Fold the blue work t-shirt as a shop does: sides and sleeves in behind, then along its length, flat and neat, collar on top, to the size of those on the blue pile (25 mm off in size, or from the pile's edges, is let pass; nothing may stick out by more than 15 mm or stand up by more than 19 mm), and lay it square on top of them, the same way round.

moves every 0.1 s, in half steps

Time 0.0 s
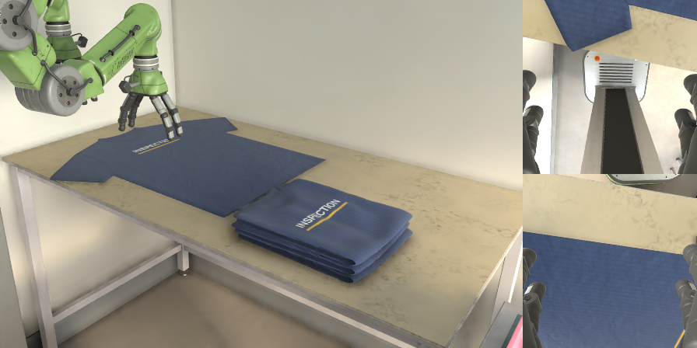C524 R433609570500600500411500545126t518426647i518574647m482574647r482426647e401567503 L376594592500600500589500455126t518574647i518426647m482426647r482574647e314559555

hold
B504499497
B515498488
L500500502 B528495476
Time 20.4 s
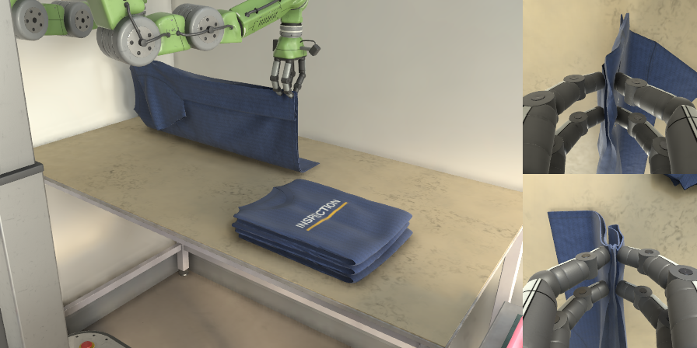C524 R520595614499600500440499420003t518494647i518514646m482512646r482492646e463546563 L401594703500600499560501580002t518508646i518489646m482489646r482508647e368552636

hold
hold
hold
hold
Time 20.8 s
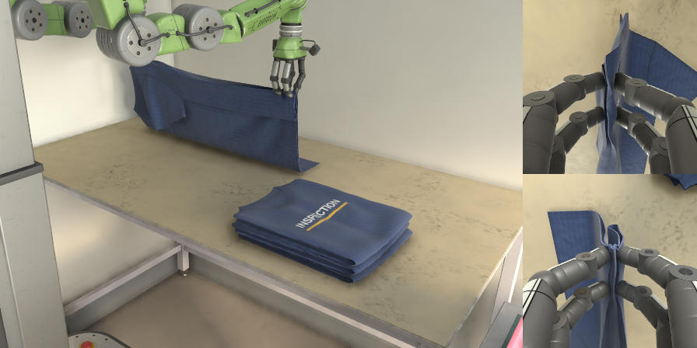C524 R520595614499600500440499420003t518494647i518514646m482512646r482492646e463546563 L401594703500600500560500580002t518508646i518489646m482489646r482508647e368552636

hold
L498498498
hold
hold
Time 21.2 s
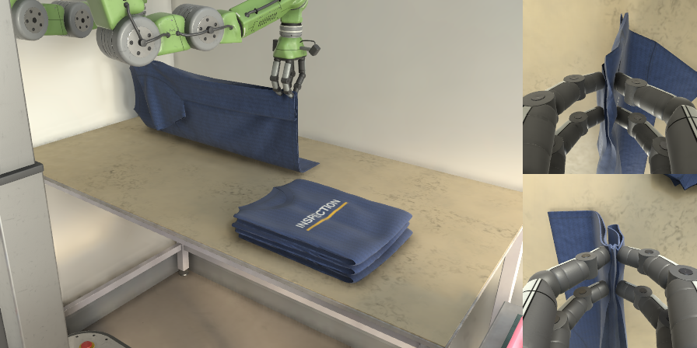C524 R520595614499600500440499420003t518494647i518514646m482512646r482492646e463546563 L401595703500600500560500580002t518508646i518489646m482489646r482508647e368552636

hold
hold
hold
hold
hold
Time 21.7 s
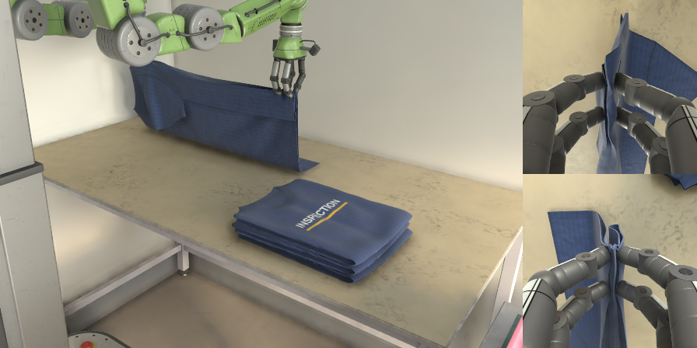C524 R520595614499600500440499420003t518494647i518514646m482512646r482492646e463546563 L401594703500600500560500580002t518508646i518489646m482489646r482508647e368552636

R503498504 L503500504
R508500511 L508500511
R513502518 L513504518
R518506521 L516508522500498500500
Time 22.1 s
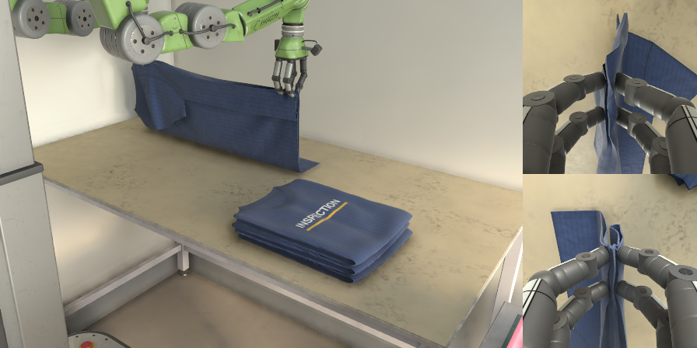C524 R522596616499600500440499420003t518494647i518514646m482512646r482492646e466545565 L402595706500600499560501580002t518508646i518489646m482489646r482508647e370552639

R516510520 L514512520
R511516514502498498500 L511516514
R503522504 L503522506502500500500
R497524494 L495526497
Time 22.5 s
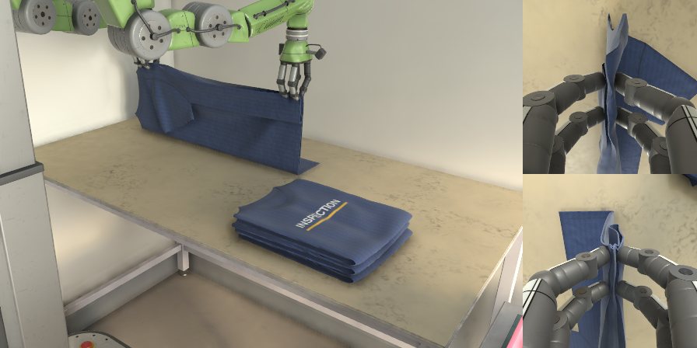C524 R525599620500600500441500420003t518494647i518514646m482512646r482492646e468545568 L405600710499600499560501580002t518508646i518489646m482489646r482508647e371552641

R494526487 L490526490
R489522486 L489522486
R485516482 L486516480
R484508478 L482510477
